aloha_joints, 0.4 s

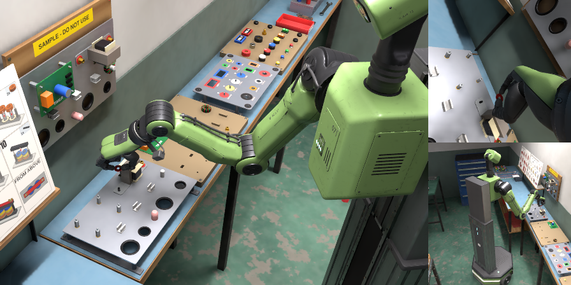R joints 16 16 112 -91 0, 534 -285 93, -2 -26 -97, 100 -8 0, 6, tips 18 32 107, 18 61 108, 7 45 64, -10 43 58. Torso joints 721. Base. Camera 532 721 1011, -18 -75 -63, -98 17 8
[0.282, 0.274, 1.951, -1.595, 0.002, 0.06, 0.018, 0.032, 0.107, 0.018, 0.061, 0.108, 0.007, 0.045, 0.064, -0.010, 0.043, 0.058, 0.721, 0.000, 0.000, 0.000]

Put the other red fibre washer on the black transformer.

[0.231, 0.258, 1.884, -1.471, -0.016, 0.00, 0.018, 0.034, 0.105, 0.019, 0.056, 0.106, 0.007, 0.045, 0.064, -0.010, 0.042, 0.058, 0.721, 0.000, 0.000, 0.000]
